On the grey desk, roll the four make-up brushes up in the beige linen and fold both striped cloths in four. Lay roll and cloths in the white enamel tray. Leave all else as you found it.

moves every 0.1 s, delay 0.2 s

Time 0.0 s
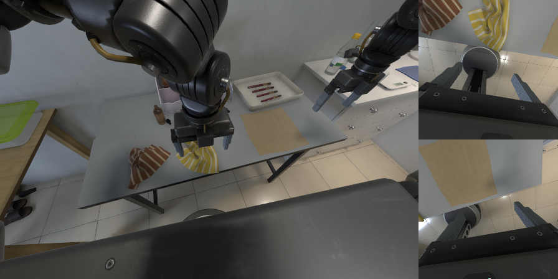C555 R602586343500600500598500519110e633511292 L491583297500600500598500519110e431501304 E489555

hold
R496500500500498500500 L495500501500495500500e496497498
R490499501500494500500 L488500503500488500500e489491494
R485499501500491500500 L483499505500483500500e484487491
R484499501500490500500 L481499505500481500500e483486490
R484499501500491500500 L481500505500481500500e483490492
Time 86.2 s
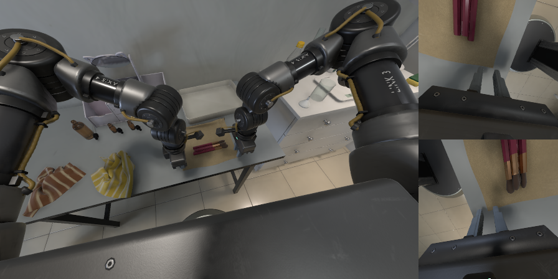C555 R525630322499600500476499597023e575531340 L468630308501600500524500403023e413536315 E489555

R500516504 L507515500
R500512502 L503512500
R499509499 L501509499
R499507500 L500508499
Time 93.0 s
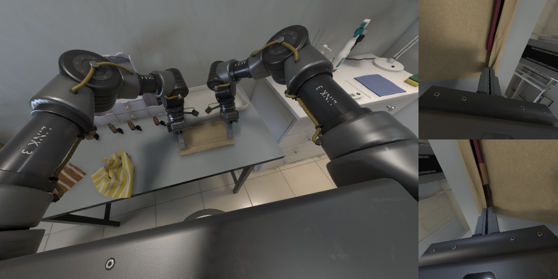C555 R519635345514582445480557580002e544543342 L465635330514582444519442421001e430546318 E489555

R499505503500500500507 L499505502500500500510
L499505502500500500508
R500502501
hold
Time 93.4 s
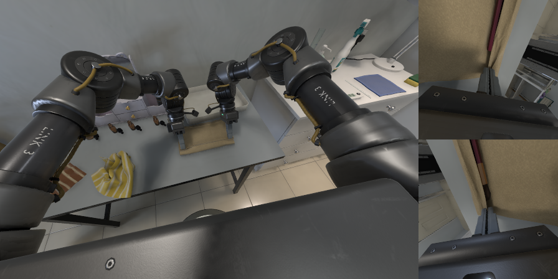C555 R519636345514582445480557580002e543544342 L465636331514582444519443421003e430547318 E489555

hold
hold
hold
hold
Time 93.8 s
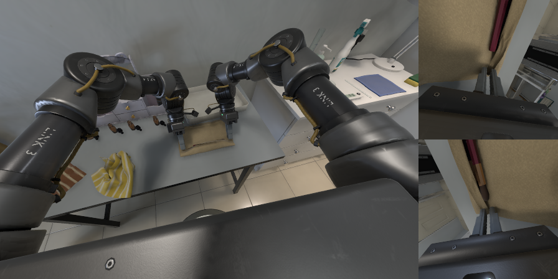C555 R519637345514582445480557580008e543544342 L465637331514582444519442421009e431547318 E489555

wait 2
R499499501 L500500501
R499500503 L500500503
R499500505501500501500 L499500505501500501500
R499500507502500501500 L498500507502500501500
R498499509 L498500509
R497500510502500500500 L498499510502500500500
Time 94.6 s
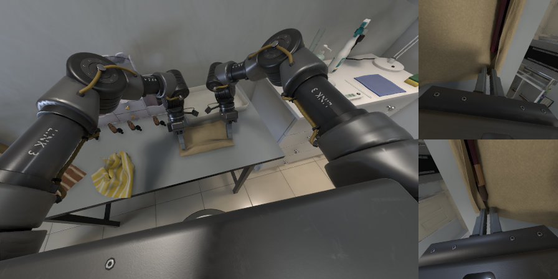C555 R519637346514582445480557580008e542545342 L465637332514582445520443420009e432547318 E489555

R497499511503500500508 L497499510503500500508
R498494512508500502500 L495494511508500502500
R499488513514500504514 L495488512514500504515
R499482514518500505500 L495482514518500505500
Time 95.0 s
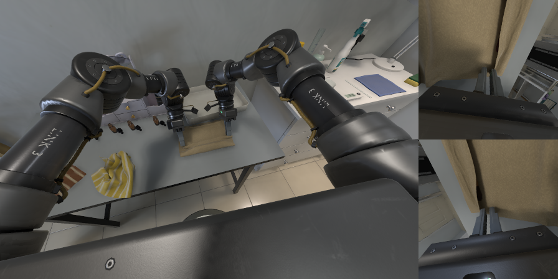C555 R518637350513584447480554582010e540545341 L464637336514584447520445419009e434547318 E489555

R498481514518500504500 L495481514518500504500
R497484515517500504500 L494485515517500504500
R497490515515500504500 L494490515515500503500
R498494516514500504500 L495494516514500503500
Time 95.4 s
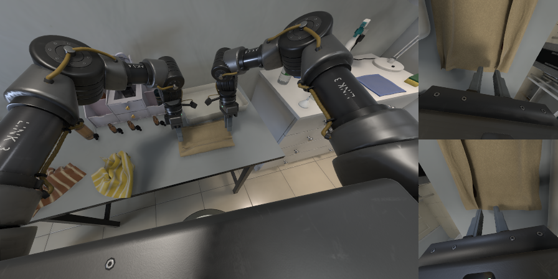C555 R517631356508594467477534591024e553536342 L462631341508594467523466409024e423539317 E489555

R498496516514500504500 L495495517514500503500
R497497515515500504500 L495497516515500504500
R498497514514500503500e514492497 L495498516514500503500
R498498509509500502500 L497498510509500502500
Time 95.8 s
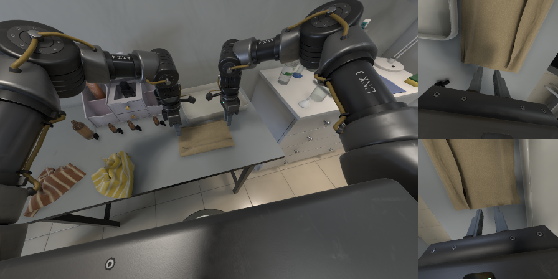C555 R516628362503599487476513596024e561532341 L460628347504599487524486404024e417534316 E489555

R499499504
L500500501
hold
hold
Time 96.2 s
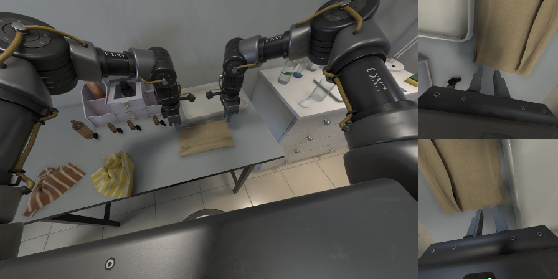C555 R516626366500600501476499597024e565529341 L458626352500600500524500403024e416531315 E489555

hold
hold
R501501499
hold
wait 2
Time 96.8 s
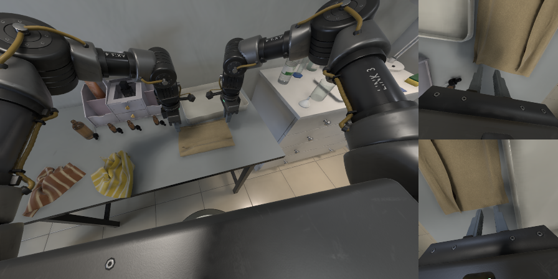C555 R516627366500600500476500597024e565529341 L458627352500600500524500403024e416531315 E489555

R495504510 L501505511
R491509520500500500496 L503510522500500500496
R490513521 L504513524
R493513516 L503513518
